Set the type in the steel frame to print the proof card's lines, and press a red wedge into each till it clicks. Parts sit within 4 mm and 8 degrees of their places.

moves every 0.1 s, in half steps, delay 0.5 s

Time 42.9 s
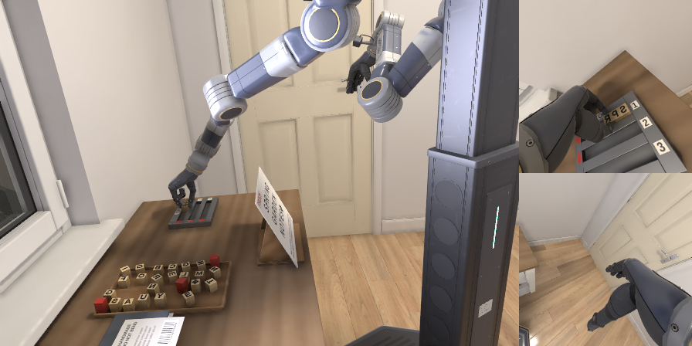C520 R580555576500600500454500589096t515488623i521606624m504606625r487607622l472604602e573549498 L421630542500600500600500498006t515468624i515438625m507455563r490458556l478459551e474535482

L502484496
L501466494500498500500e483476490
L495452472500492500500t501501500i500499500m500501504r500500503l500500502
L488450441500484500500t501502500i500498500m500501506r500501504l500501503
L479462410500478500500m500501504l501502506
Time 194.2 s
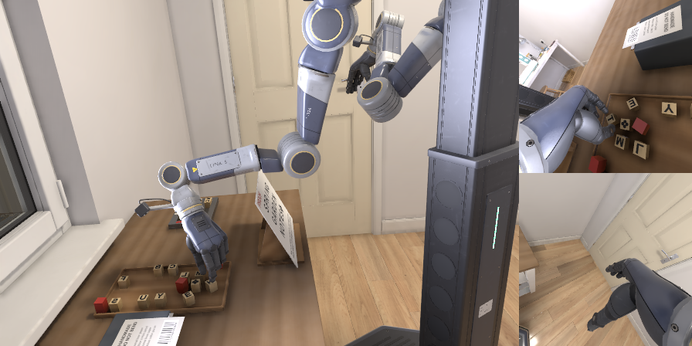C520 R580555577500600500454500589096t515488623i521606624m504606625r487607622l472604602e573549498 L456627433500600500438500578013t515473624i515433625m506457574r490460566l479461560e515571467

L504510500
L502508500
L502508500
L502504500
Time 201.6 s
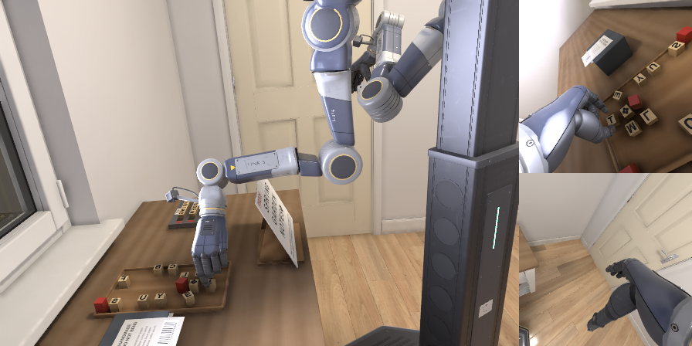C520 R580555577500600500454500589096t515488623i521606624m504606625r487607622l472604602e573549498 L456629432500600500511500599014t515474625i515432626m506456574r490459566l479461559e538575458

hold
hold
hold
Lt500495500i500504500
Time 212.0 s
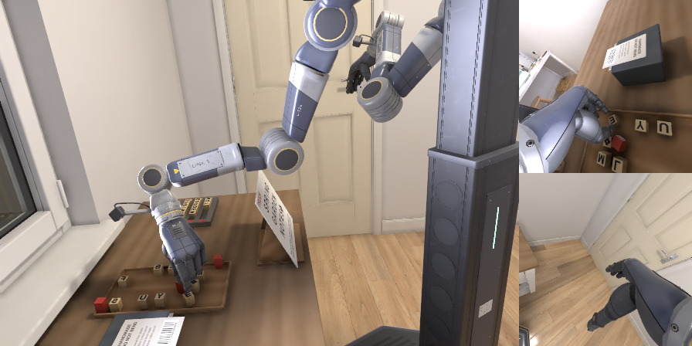C520 R580555577500600500454500589096t515488623i521606624m504606625r487607622l472604602e573549498 L445625422500600500445500584012t515473624i515433625m506457574r490460566l479461560e506568466

L502510500
L504510500
L502510498
L502510498
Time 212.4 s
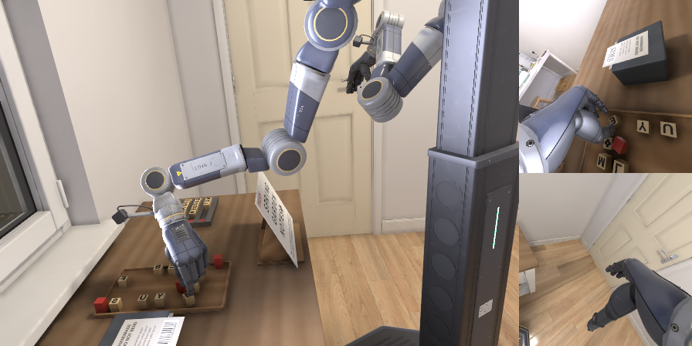C520 R580555577500600500454500589096t515488623i521606624m504606625r487607622l472604602e573549498 L445626422500600500446500584012t515473624i515433625m506457574r490460566l479461560e506568465

L502508500
L502508500
hold
hold
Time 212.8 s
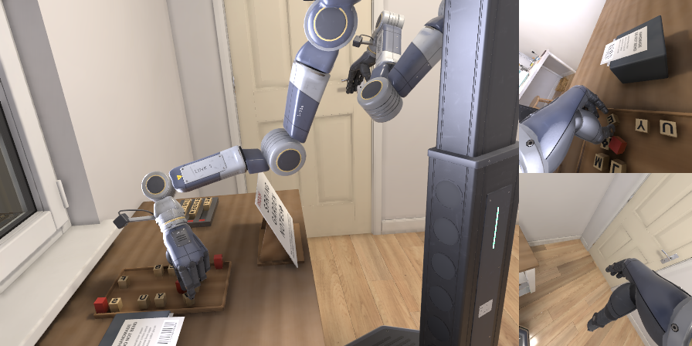C520 R580555577500600500454500589096t515488623i521606624m504606625r487607622l472604602e573549498 L446629422500600500446500584012t515473624i515433625m506457574r490460566l479461560e506568465

hold
Lt500499500
Lt500495500i500504500
hold
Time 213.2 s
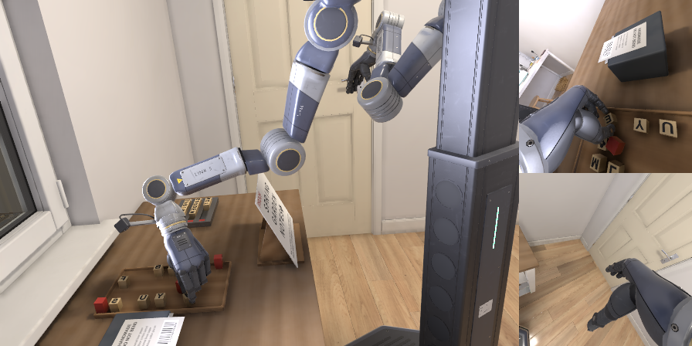C520 R580555577500600500454500589096t515488623i521606624m504606625r487607622l472604602e573549498 L445631422500600500445500584012t515473624i515433625m506457574r490460566l479461560e506568465

Lt500496500
Lt500501500i500501500
Lt501495498i501506498r500500499l500500499
Lt501489497i502511497m500500497r500500497l500500497
Lt501485495i502514495l501500497
Lm500500497r500500497
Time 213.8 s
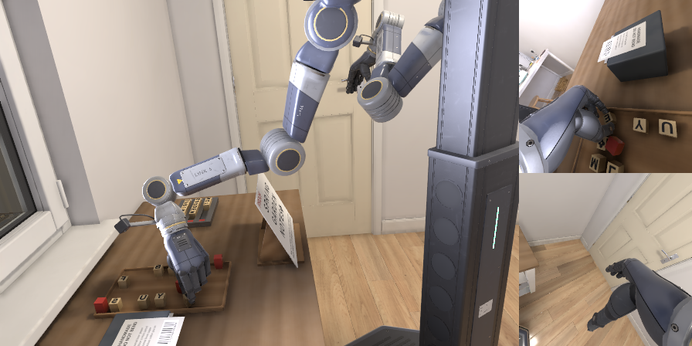C520 R580555577500600500454500589096t515488623i521606624m504606625r487607622l472604602e573549498 L445631422500600500446500584008t515469624i515436625m506457574r490460566l479461560e506568465

L502482500500502500500t502486496i502513496m500500497r500500497l501499498
L502458502500508500500m500500497r500500497l500500498
L502438526500526502500m500500497r500500497l500500498
L502430560500546504500m500500497r500500497l500500498
L499446595498560504500
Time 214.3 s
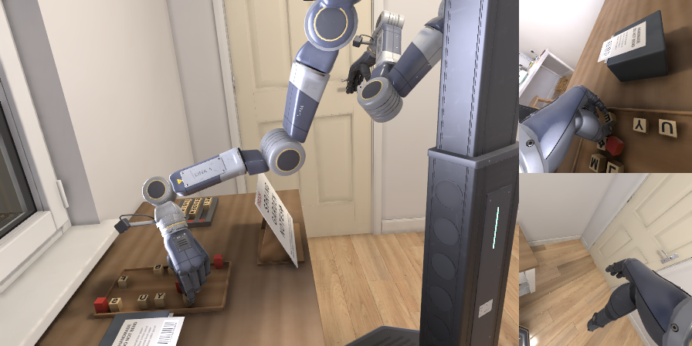C520 R580555577500600500454500589096t515488623i521606624m504606625r487607622l472604602e573549498 L445631422500600500446500584005t515467624i515438625m506456571r490460563l479461557e506568465

L497474619498568504500m500500497r500499498l500499498
L496494631498570504500
L494500633498568504500
L494500633499568506500m500499498r499499499l500499499
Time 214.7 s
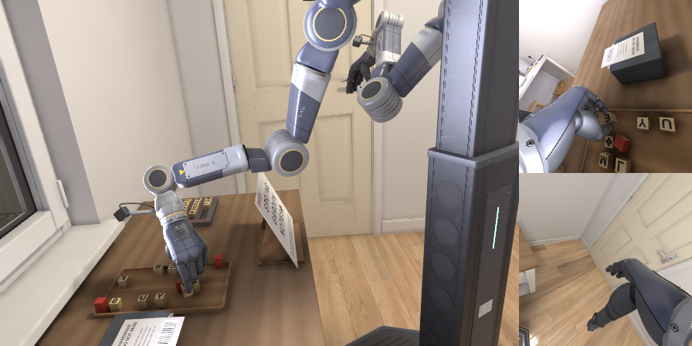C520 R580555576500600500454500589096t515488623i521606624m504606625r487607622l472604602e573549498 L445624424500600500453500589005t515467624i516437625m506456568r490460560l479460555e510569466

L496498633499570506500
L498498633496570504500
L496498633494568505500r500499499
L494500633495568507500
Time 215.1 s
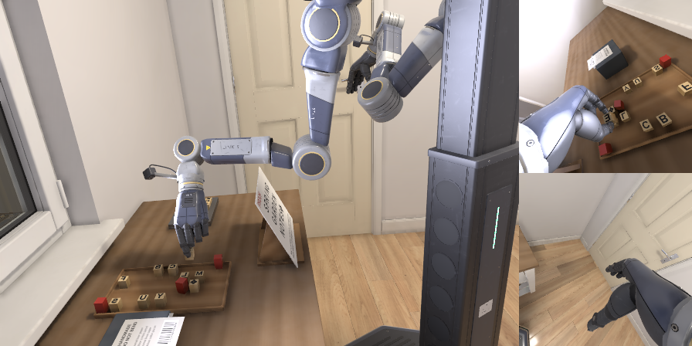C520 R580555577500600500454500589096t515488623i521606624m504606625r487607622l472604602e573549498 L444616452496600499507501600005t515467624i516437625m506456564r491459558l479459552e526573465

L494498633497568506500
L496498631494568505500
L496498631492570505500
L496504627493568507500
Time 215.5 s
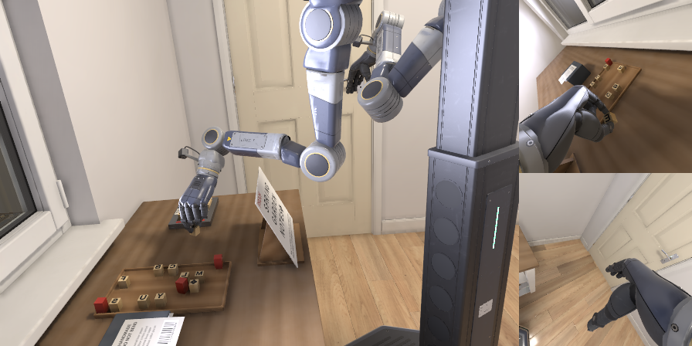C520 R580555577500600500454500589096t515488623i521606624m504606625r487607622l472604602e573549498 L443616478492600500551504586006t515467624i516437625m506455563r490459557l478458552e530574464

L495510621495564507500e470492521
L496524589494550505500
L496536547496532502500
L500530518500516500500
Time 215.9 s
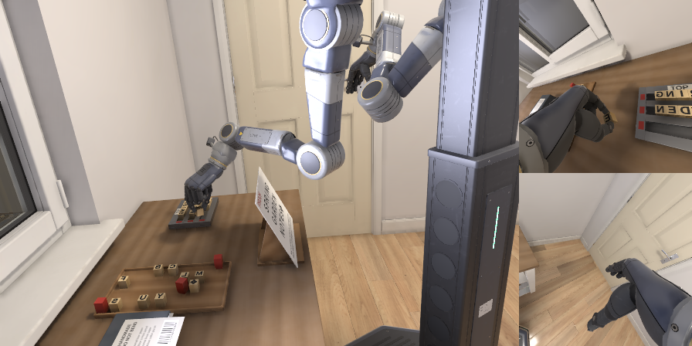C520 R580555577500600500454500589096t515488623i521606624m504606625r487607622l472604602e573549498 L441617511488599499589511544006t515467624i516437625m506455563r490458556l478458551e527573467

L500510502502506502500
hold
hold
hold
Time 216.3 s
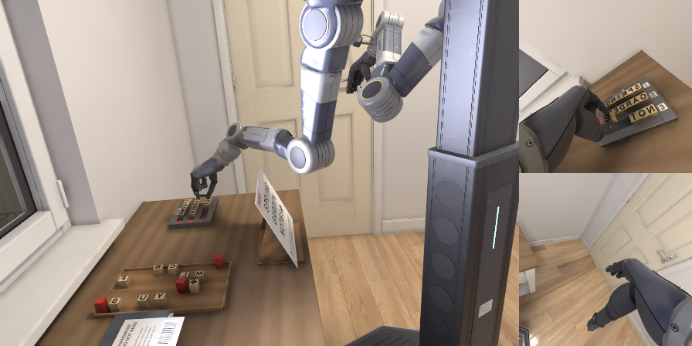C520 R580555577500600500454500589096t515488623i521606624m504606625r487607622l472604602e574549498 L440620532485599500599515505006t515467624i516437625m506455563r490458556l478458551e523572470

L502502498
L502508498
L502510500500498500500
L500508500
